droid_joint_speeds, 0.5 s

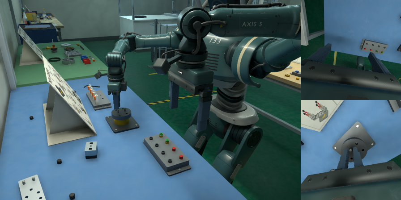R joints 85 36 -90 99 -95 87 -87, 466 -134 93, 1 0 -100, -50 -87 -1, 15. L joints -31 125 37 94 120 -89 24, 440 370 291, 0 0 -100, 0 -100 0, 110. Torso joints 424. Base. Camera 731 790 556, -38 -82 -42, -91 42 1

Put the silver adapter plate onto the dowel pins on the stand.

[0.13, 0.38, 0.01, -0.14, 0.14, 0.05, -0.53, 0.47, 0.00, 0.00, 0.00, -0.01, 0.00, -0.01, 0.00, 0.00, -0.003, 0.000, 0.000, 0.000]
